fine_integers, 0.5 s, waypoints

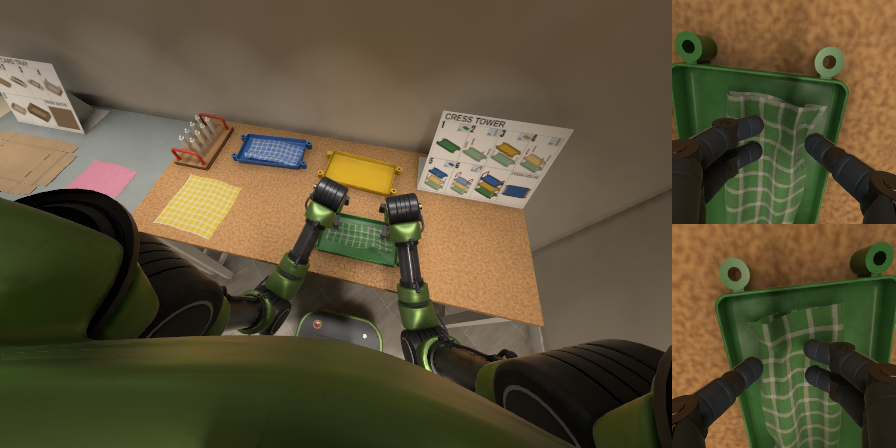R 473 -82 65, -7 0 -100, -100 2 7, 32, tips 0 -25 146, 12 24 147, -12 24 146. L 475 103 65, -7 0 -100, 100 0 -7, 32, tips 0 25 145, 12 -24 147, -12 -24 147. Base. Camera 95 14 775, 45 10 -89, 22 -97 0
47317,-8191,6490,21674,-22063,-753,3195,0,-2524,14555,1151,2386,14678,-1151,2376,14640,47548,10302,6547,-21813,-21916,773,3230,0,2516,14536,1151,-2427,14665,-1152,-2422,14650,0,0,0

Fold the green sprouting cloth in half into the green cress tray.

45648,-7963,7468,21952,-22338,-108,3170,0,-2556,14550,1152,2437,14689,-1151,2425,14609,45807,9851,7521,-22099,-22199,178,3209,0,2582,14497,1151,-2415,14671,-1151,-2451,14619,4,6,-2
